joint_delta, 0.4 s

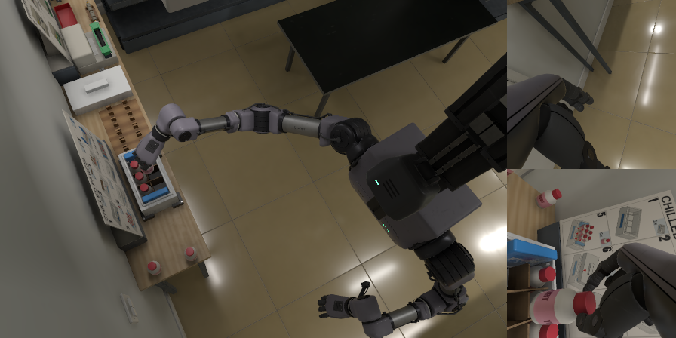R joints 28 49 82 60 -63 -58, 605 -591 1083, 39 -34 -85, 75 65 8, 14, tips 15 26 124, 22 65 125, 5 45 63, -12 43 55, -28 40 51. L joints -24 24 128 -150 85 150, 241 204 872, -22 25 -94, -67 66 33, 96, tips 15 12 123, 26 -105 124, 5 -106 125, -16 -106 122, -40 -102 103. Torso joints 527. Base. Camera 633 24 2369, -25 -28 -93, -84 53 7

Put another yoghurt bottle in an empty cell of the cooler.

R488534422573542420486t502510498i499490497r500500500l500500500 L500499500498501499500t500500500i500500500m500500500
